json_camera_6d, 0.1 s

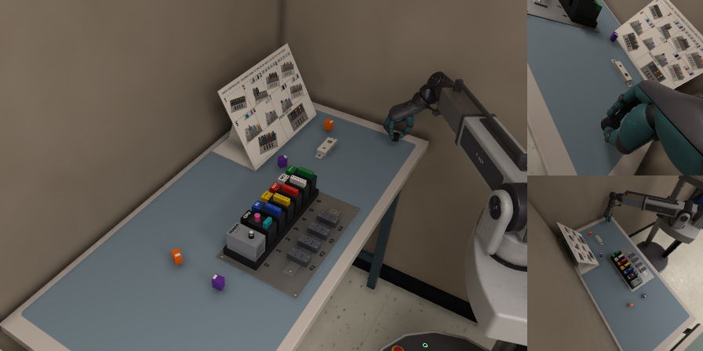R 471 -144 1832, -1 76 65, -100 -5 5, 17, tips 15 32 121, 24 64 122, 6 65 122, -8 29 64, -17 31 56. Base. Camera 1142, 1 -76 -65
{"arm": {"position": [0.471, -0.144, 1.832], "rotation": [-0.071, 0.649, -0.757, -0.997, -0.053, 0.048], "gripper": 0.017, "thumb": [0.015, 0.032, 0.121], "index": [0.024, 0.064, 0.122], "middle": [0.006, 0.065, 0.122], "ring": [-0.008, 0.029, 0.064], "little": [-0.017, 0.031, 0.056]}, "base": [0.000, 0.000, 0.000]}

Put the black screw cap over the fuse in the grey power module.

{"arm": {"position": [0.460, -0.139, 1.821], "rotation": [-0.062, 0.650, -0.758, -0.998, -0.048, 0.041], "gripper": 0.003, "thumb": [0.016, 0.046, 0.116], "index": [0.023, 0.056, 0.120], "middle": [0.006, 0.058, 0.120], "ring": [-0.008, 0.029, 0.063], "little": [-0.016, 0.031, 0.057]}, "base": [0.000, 0.000, 0.000]}
